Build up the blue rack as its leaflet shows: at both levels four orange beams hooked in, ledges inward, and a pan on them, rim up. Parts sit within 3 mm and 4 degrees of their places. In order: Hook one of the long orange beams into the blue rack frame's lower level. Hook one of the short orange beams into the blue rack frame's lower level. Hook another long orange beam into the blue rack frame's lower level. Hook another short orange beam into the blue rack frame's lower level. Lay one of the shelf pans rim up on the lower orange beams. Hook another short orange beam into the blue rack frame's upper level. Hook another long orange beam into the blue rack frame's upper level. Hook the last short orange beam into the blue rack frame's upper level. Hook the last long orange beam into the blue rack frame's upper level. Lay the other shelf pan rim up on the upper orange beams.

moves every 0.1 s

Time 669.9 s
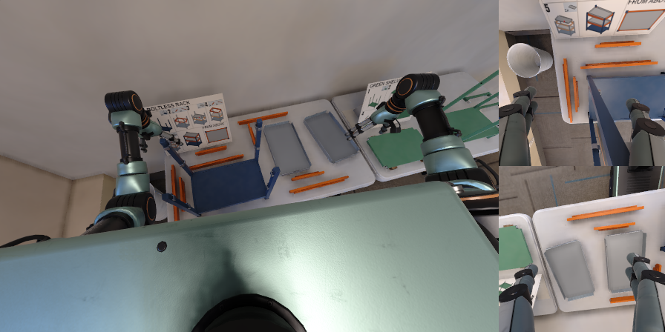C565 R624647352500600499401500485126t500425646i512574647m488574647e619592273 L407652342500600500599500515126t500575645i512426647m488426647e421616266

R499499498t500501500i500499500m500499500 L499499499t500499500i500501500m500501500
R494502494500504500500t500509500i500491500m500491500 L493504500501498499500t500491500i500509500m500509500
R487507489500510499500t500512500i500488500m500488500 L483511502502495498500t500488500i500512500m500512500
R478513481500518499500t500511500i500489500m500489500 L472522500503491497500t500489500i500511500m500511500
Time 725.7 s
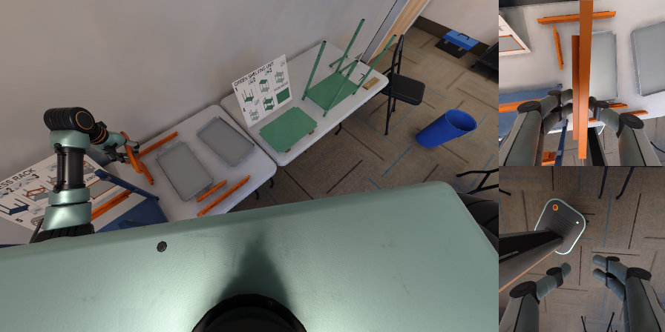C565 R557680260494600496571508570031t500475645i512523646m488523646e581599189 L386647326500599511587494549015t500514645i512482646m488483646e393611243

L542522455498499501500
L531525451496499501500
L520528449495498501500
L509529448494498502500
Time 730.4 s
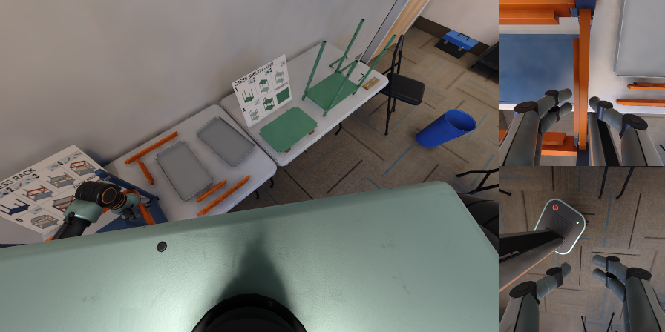C565 R557680260494600496571508570031t500475645i512523646m488523646e581599190 L388676279497600498580504559027t500521646i512477647m488478647e383598204

L507472502499504502500i500499500
L513468505499506503500
L520466511499505502500
L524467514499503501500
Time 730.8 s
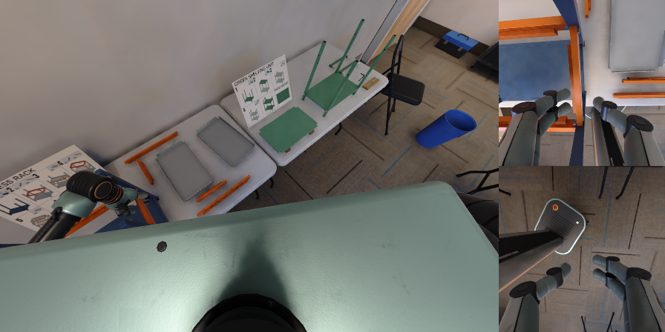C565 R557680260494600496571507570031t500475645i512523646m488523646e581599190 L393663282493600498584507554032t500525646i512475647m488476647e380595207

L520474513499502501500
L513482509499501500500
L507490505
hold
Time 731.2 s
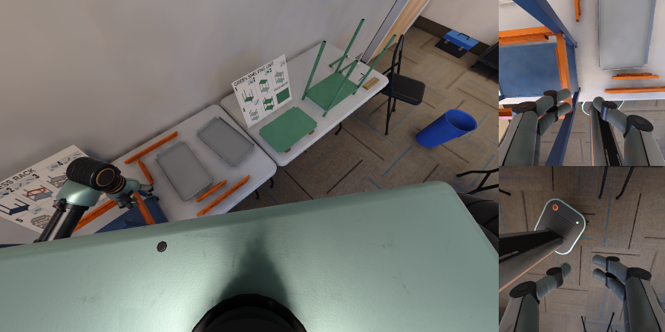C565 R557680260494600496571508570031t500475645i512523646m488523646e581599189 L399654286493600497585508552032t500525646i512476647m488476647e384602211

L501500500
hold
hold
B501500499
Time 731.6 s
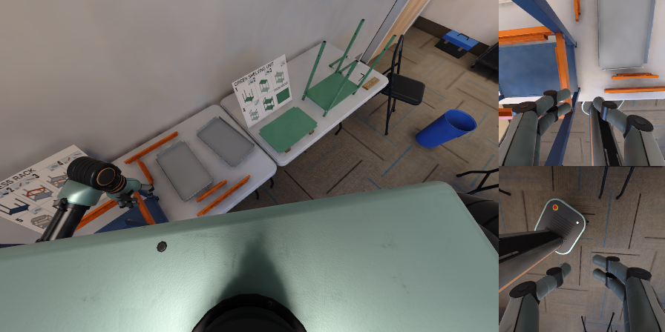C565 R557680260494600496571508570031t500475645i512523646m488523646e581599190 L399655286493600497585507552032t500525646i512476647m488476647e385603211

B508499494
B520496486
B533493476
B545491467
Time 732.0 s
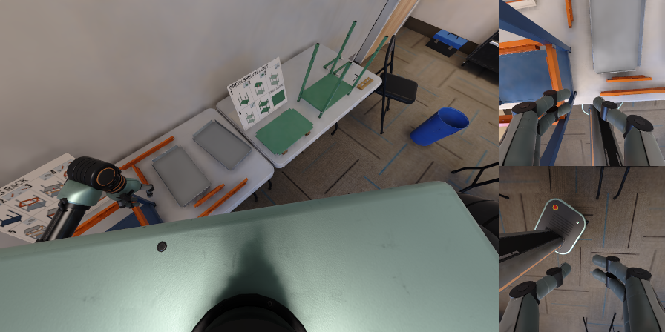C565 R557680262494600496571507570031t500475645i512523646m488523646e581599193 L399655288493600498585507552032t500525646i512476647m488476647e385603215

B553489461
B559487457
B558487457
B554488460
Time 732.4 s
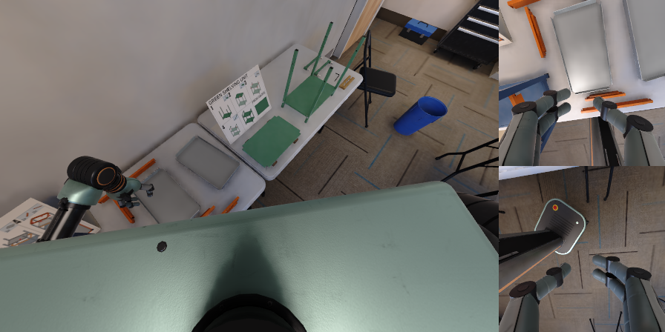C565 R558680260494600495571508570031t500475645i512523646m488523646e581599188 L399655285493600496585508552032t500525646i512476647m488476647e385603210

B548489464
B537492471
L501498496 B524495481
B510498492
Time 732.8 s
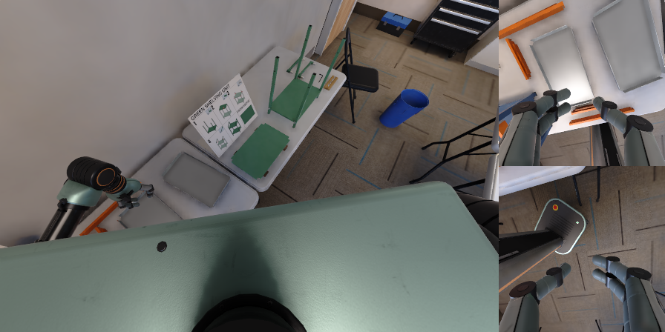C566 R557680259494600495571508570031t500475645i512523646m488523646e581598187 L399655285493600496585508552032t500525646i512476647m488476647e384602208

hold
hold
hold
hold
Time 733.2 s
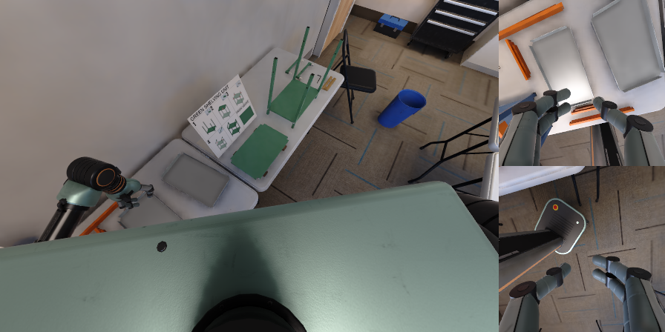C565 R557680261494600496571507570031t500475645i512523646m488523646e581599191 L399655286493600497585507552032t500525646i512476647m488476647e384602213

hold
hold
hold
hold
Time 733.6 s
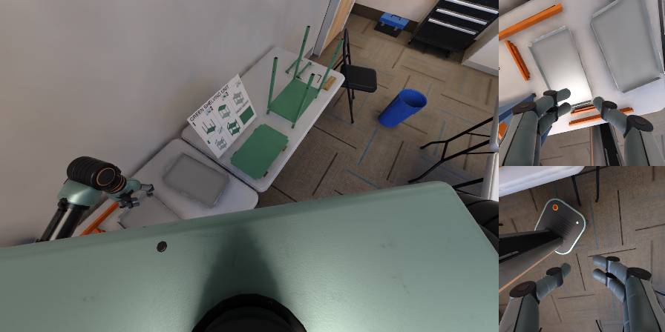C565 R557680260494600495571508570031t500475645i512523646m488523646e581599189 L399655286493600496585508552032t500525646i512476647m488476647e384602211

hold
L497510500499498501500t500494500i500505500m500505500
L494522502498495502500
L491535503497492503500t500494500i500505500m500505500
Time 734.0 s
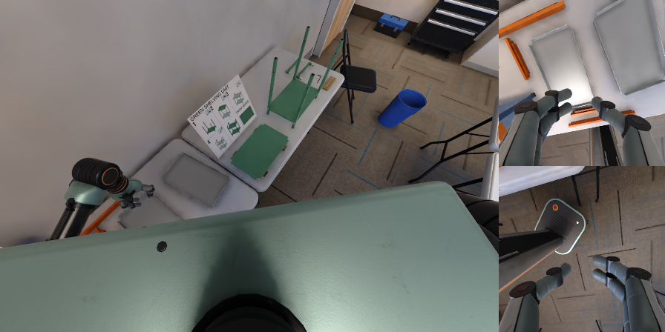C565 R557680261494600496571507570031t500475645i512523646m488523646e581599190 L398659287492600495583509555025t500521646i512479647m488479647e389607212

L489545504496490504500t500498500i500501500m500501500
L490551504495489505500t500494498i500504499m500504499
L492554503493488507500t500499500i500503500m500502500
L495555504493488508500t500496498i500502499m500503499
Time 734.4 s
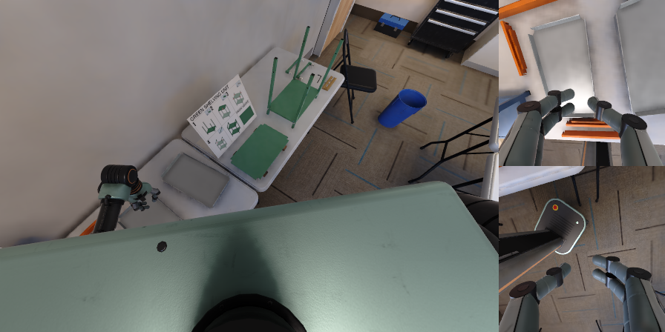C565 R557680260494600496571507570031t500475645i512523646m488523646e581599190 L393681288487598485572520567017t500516645i512482646m488483646e407620218

L498554504493489508500t500502500i500501500m500500501
L501551503494491508500
L502544502495493507500t500502501i500500501
L501531501496495506500
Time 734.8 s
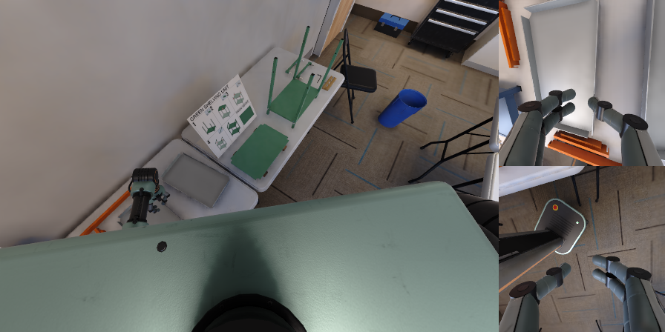C565 R557680260494600496571508570031t500475645i512523646m488523646e581599189 L393703288480594473559534573018t500518645i512483646m488483647e420625230

L501520500498497504500m500500499
L501510499
hold
hold
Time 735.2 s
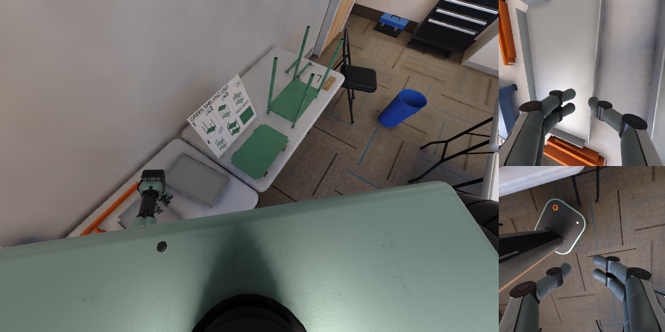C565 R557680260494600496571508570031t500475645i512523646m488523646e581599189 L393709288478593470556537574018t500518645i512483647m488483646e423626234

hold
L500510501
L500521502500499501500
L500529502
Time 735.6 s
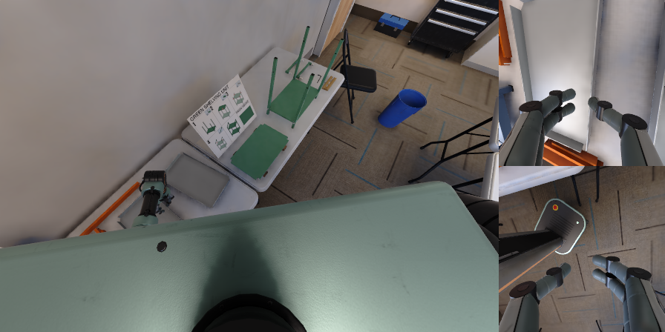C565 R557680260494600496571508570031t500475645i512523646m488523646e581599190 L393713289478593470555537575018t500518645i512483647m488483646e423626237

L500532501500500500500
L501527500
L500518500
L500509499
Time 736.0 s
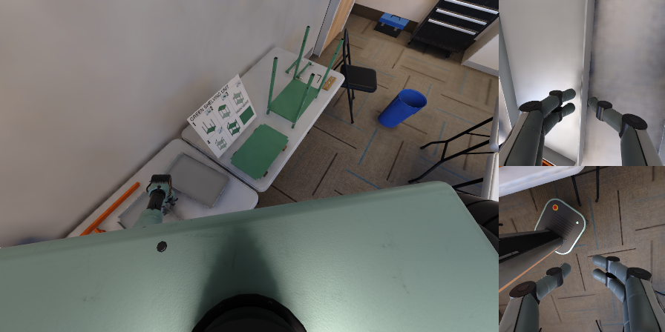C565 R557680260494600496571508570031t500475645i512523646m488523646e581599189 L393725289478593470555538574018t500518645i512483647m488483646e424625245

hold
hold
L500500500t500496500i500505500m500503500
L500501501t500495500m500504500
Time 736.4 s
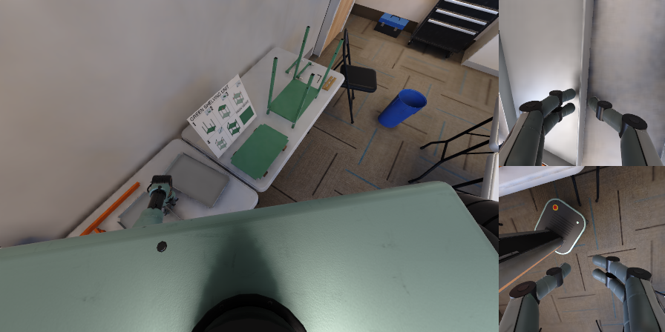C565 R557680260494600496571508570031t500475645i512523646m488523646e581599189 L393726289478593470555538575017t500517645i512484647m488483646e424625246

Lt500495500i500506500
L501500500t500495500i500506500m500504500
Lt500495500i500506500m500504500
Lt500495500i500506499m500504500
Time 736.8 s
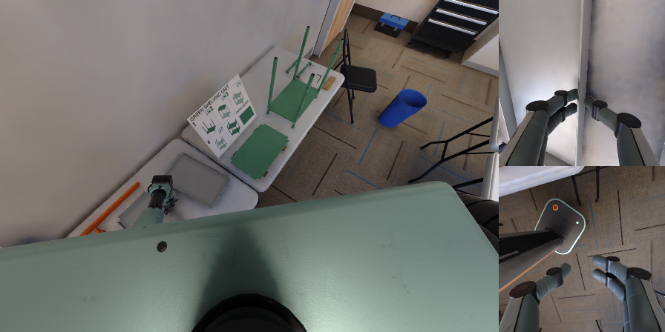C565 R557680260494600496571508570031t500475645i512523646m488523646e581599189 L393726289478593470555538575005t500511645i512490647m488488646e425625246

Lt500495500i500501499m500504500
Lt500496500m500504500
Lt500499500i500503499m500501500
Lt500491495i500511496m500507497
Lt500482490i500518492m500514493
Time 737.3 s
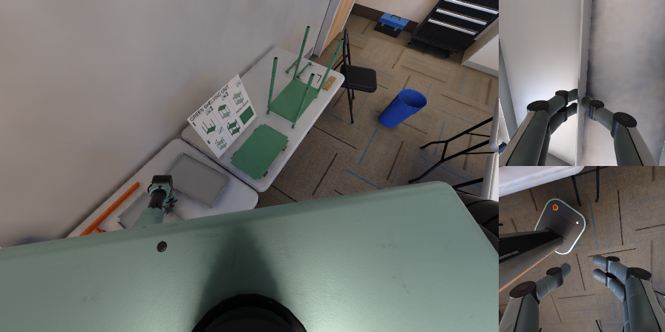C565 R557680260494600496571508570031t500475645i512523646m488523646e581599189 L393726289478593470555537575000t500507645i512491647m488490647e425625246

L500498499t500476485i500522489m500519490
L500492500498500502500t500478486
L500487500495500504500
L501484501492500506500i500521489
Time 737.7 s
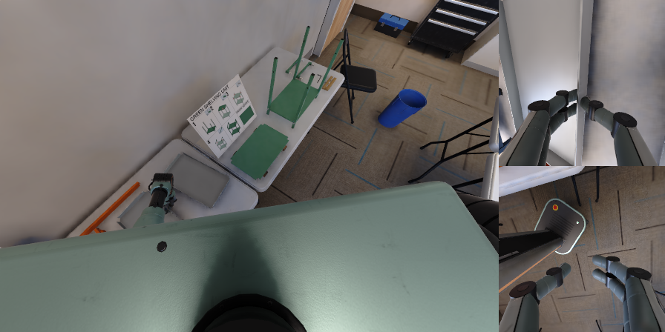C565 R557680260494600496571508570031t500475645i512523646m488523646e581599189 L393723289474590465554543573000t500506644i512491647m488491646e426625246

L502483502490500508500t500479487
L502482502487500510500
L502480502484500511500
L502477502485500511500t500480489i500524488m500521489
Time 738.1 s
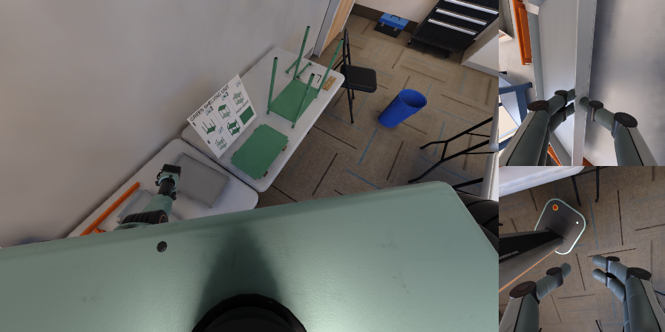C565 R557680260494600496571508570031t500475645i512523646m488523646e581599189 L393716290463578449546563563000t500505643i512489648m488488648e429623256

L501476501488501509500t500481490i500526487m500524488
L500478501493505505500
L499480502497510502500
L497478503499514502500
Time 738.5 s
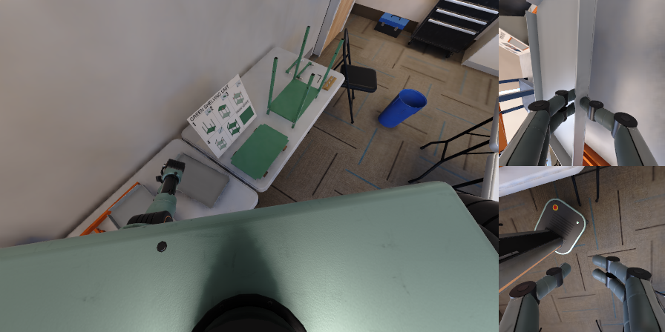C565 R557680260494600496571508570031t500475645i512523646m488523646e581599189 L393707291453572449549569553000t500505644i512489649m488488648e432623255

L494475506499516502500
L493473509498517502500
L493473511498517502500
L493473511499516501500
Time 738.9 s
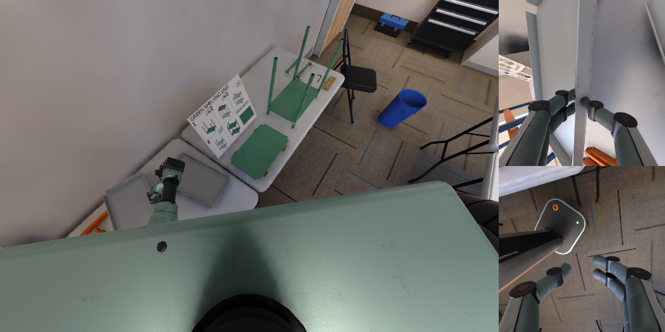C565 R557680260494600496571508570031t500475645i512523646m488523646e581599189 L389696296442572463560569539000t500505644i512489649m488489648e435626245

L493472511499516501500t500481490i500526486m500523487
L493471511499517502500
L494470512499517502500
L495470512499516502500
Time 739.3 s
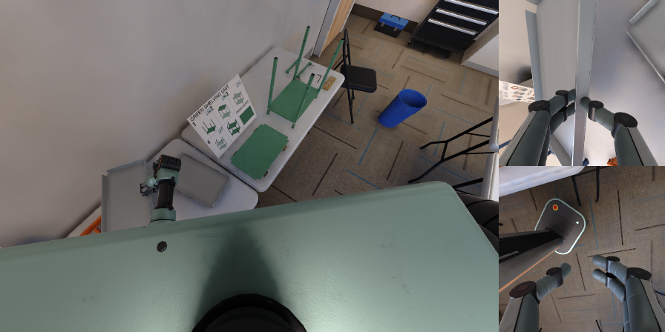C565 R557680260494600496571508570031t500475645i512523646m488523646e581599189 L386684302435573478569568523000t500505644i512489649m488489648e436627238

L496469512499516502500
L497468512500517503500
L499467512500517502500
L501465512500517502500t500482491i500526485
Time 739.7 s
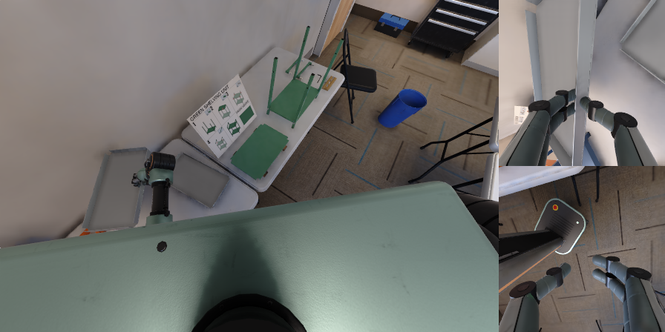C565 R557680260494600496571508570031t500475645i512523646m488523646e581599189 L385671308432573496573568505000t500505644i512490648m488489648e437628232

L502465511500516502500
L503464511500516502500
L505464512500517502500
L507464512500517503500
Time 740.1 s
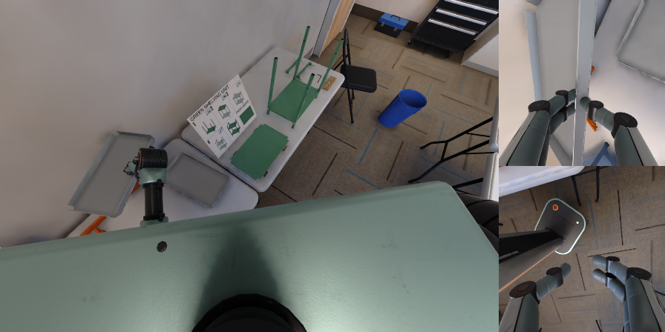C565 R557680260494600496571508570031t500475645i512523646m488523646e581599189 L387656313433573513572568486000t500506644i512490648m488489648e436628229

L508464512500516502500
L509464513501516502500m500524486
L509464513501517502500
L510465513501517502500
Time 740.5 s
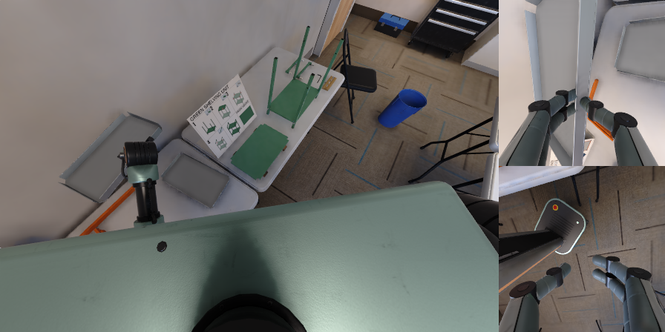C565 R557680260494600496571508570031t500475645i512523646m488523646e581599189 L391641320439573529566568469000t500506644i512490648m488489647e435628229

L511465513501516502500
L513464514501516502500t500483492i500526485
L514464514501517501500
L515466514501517501500
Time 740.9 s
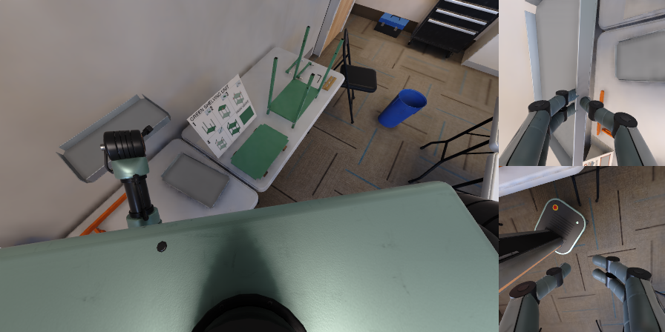C565 R557680260494600496571508570031t500475645i512523646m488523646e581599189 L396627326448574543557568453000t500506644i512490648m488489647e433627234

L514467514501516502500
L516466514502516502500
L516468513502515501500
L513474510501512501500
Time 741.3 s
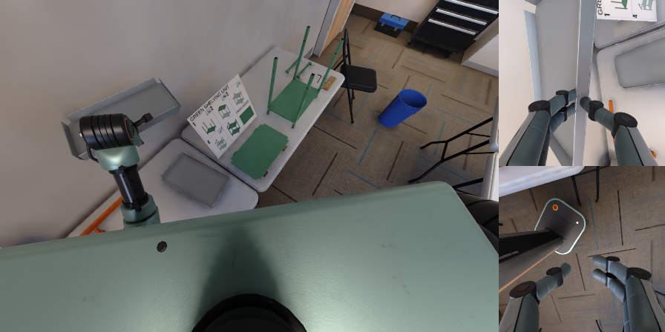C565 R557680260494600496571508570031t500475645i512523646m488523646e581599189 L403613333460574554544568441000t500506644i512490648m488489647e431626244

L510480507501509501500
L506489503502505501500
hold
hold
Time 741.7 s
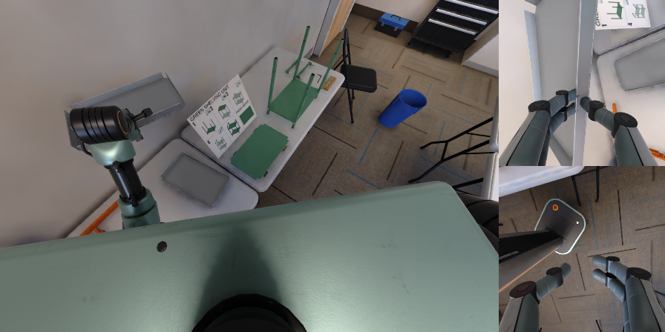C565 R557680260494600496571508570031t500475645i512523646m488523646e581599189 L405610335463574557540567438000t500506644i512490648m488489647e431625248

hold
L500497498503500502500t500484493m500524486
hold
B499500502
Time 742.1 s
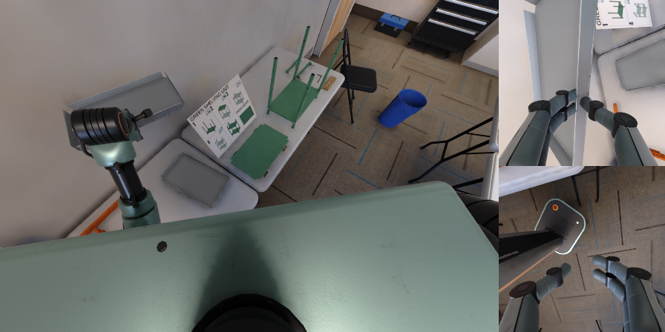C565 R557680260494600496571508570031t500475645i512523646m488523646e581599189 L405610335463573557540568439000t500506644i512490648m488489647e431625247

B497500509
B493500518
B488499527
Li500527484m500525485 B485499536
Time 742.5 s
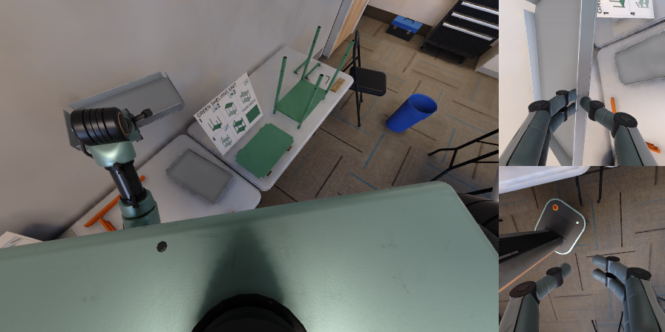C565 R557680259494600495571508570031t500475645i512523646m488523646e580599187 L405610334463573557540568439000t500506644i512490648m488489647e431625248

L501496496503500501500 B481498546
B478498552
B475497561
B474497565
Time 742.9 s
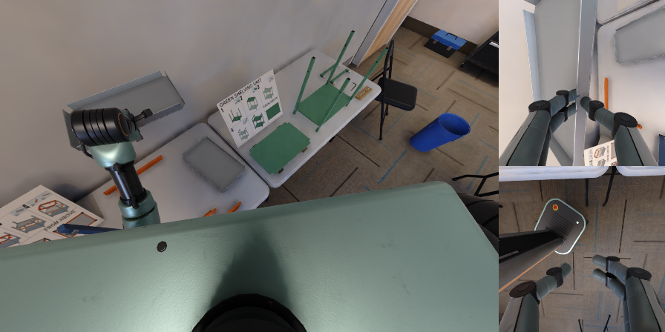C565 R557680260494600496571508570031t500475645i512523646m488523646e580599188 L405610335463573558540569439000t500506644i512491648m488490647e432625250

B471497571
B469497576
L501497497 B468496579
B468496581
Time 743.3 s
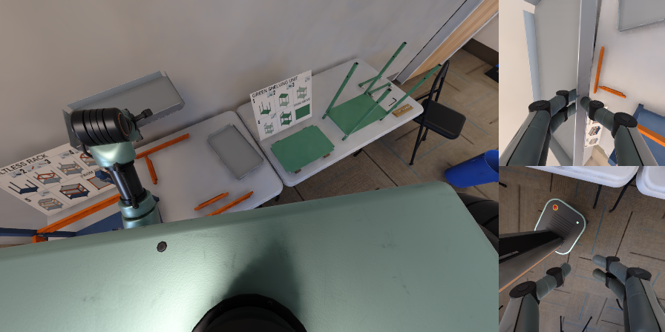C565 R558680260494600495571508570031t500475645i512523646m488523646e580599188 L405610335463573558540569439000t500506644i512491648m488490647e432625250

B467496581
B467496580
B468496579
B470496575
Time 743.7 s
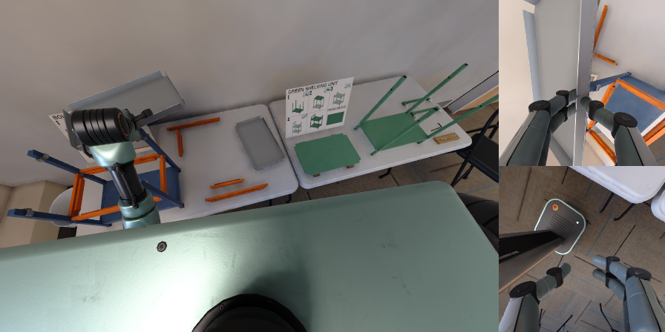C565 R557680260494600496571507570031t500475645i512523646m488523646e580599189 L405610335463573558540569439000t500506644i512491648m488490647e432625251

B472496571
B473497568
B475498560
B478498552
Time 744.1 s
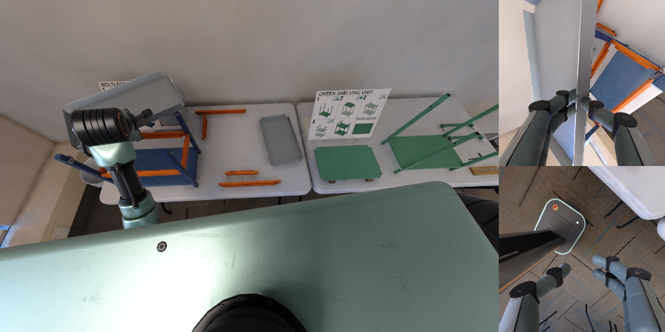C565 R557680260494600496571508570031t500475645i512523646m488523646e580599189 L405610335463573558540569439000t500506644i512491648m488490647e431625250

B482498545
B485499538
B489499529
B492499520
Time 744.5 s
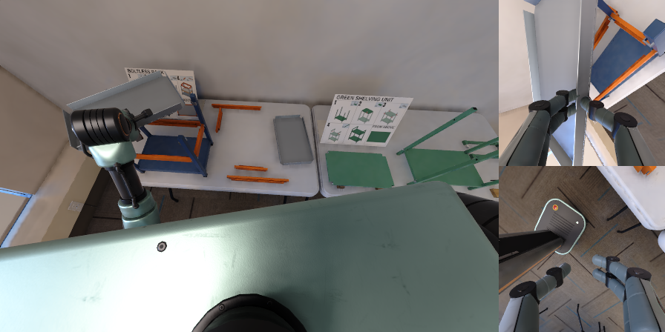C565 R557680260494600496571507570031t500475645i512523646m488523646e580599190 L405610335463573558540569439000t500506644i512491648m488490647e431625248

B496500509
hold
hold
Lt500484493i500527483m500525484
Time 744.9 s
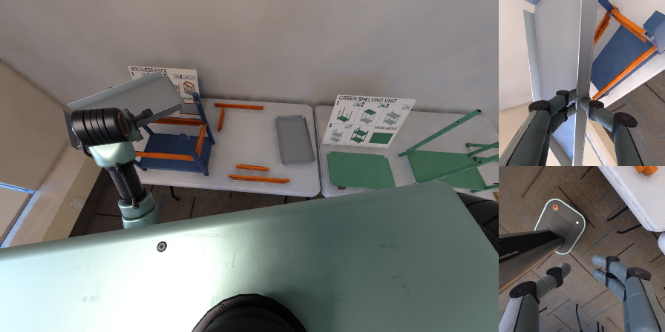C565 R557680260494600496571508570031t500475645i512523646m488523646e581599189 L405610335463573558540569439000t500506644i512491648m488490647e431625247

hold
hold
L501497498502501501500
L499498502502504501500
